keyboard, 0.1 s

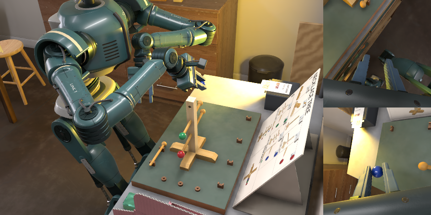R 97 647 1031, 57 71 41, 2 48 -87, 21. L -104 731 1074, -1 89 -46, -100 0 1, 30. Base. Camera 853, -4 58 81, 100 6 0

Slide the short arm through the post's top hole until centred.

R> a12 r10 s10 i4 e1 l1 x21
